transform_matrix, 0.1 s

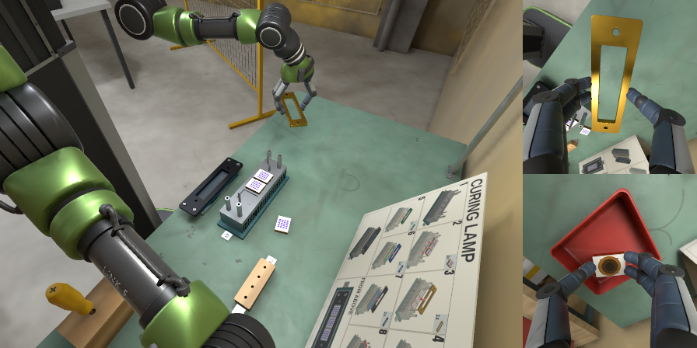R 456 -486 89, 2 1 -100, 79 61 2, 39, tips 0 -28 145, 12 27 146, -12 27 147. L 497 221 163, -2 -1 -100, 93 36 -2, 44, tips 0 31 145, 12 -31 147, -12 -31 147. Base. Camera 543 -471 622, -13 66 -74, 98 20 1
right matrix: -0.612 0.790 0.017 0.456 0.791 0.612 0.012 -0.486 -0.001 0.020 -1.000 0.089; gripper: 0.039; thumb: 0.000 -0.028 0.145; index: 0.012 0.027 0.146; middle: -0.012 0.027 0.147
left matrix: -0.360 0.933 -0.021 0.497 0.933 0.360 -0.008 0.221 0.000 -0.022 -1.000 0.163; gripper: 0.044; thumb: 0.000 0.031 0.145; index: 0.012 -0.031 0.147; middle: -0.012 -0.031 0.147
base: 0.000 0.000 0.000

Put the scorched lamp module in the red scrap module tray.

right matrix: -0.612 0.791 0.016 0.455 0.791 0.612 0.012 -0.485 -0.001 0.020 -1.000 0.051; gripper: 0.024; thumb: 0.000 -0.014 0.141; index: 0.012 0.015 0.143; middle: -0.012 0.015 0.143
left matrix: -0.360 0.933 -0.021 0.497 0.933 0.360 -0.009 0.221 -0.001 -0.022 -1.000 0.163; gripper: 0.030; thumb: 0.000 0.014 0.140; index: 0.012 -0.017 0.144; middle: -0.012 -0.016 0.144
